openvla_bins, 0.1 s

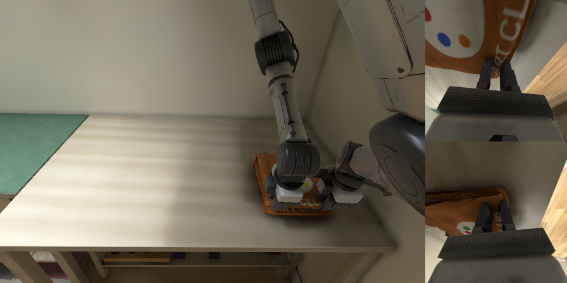R 314 163 612, -3 70 71, -1 71 -70, 19. L 178 160 609, -3 70 71, -1 71 -70, 20. Base. Camera 1308, 3 -82 -57

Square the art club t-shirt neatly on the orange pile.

129 127 129 130 128 128 41 128 128 129 131 129 127 39 128 128 128
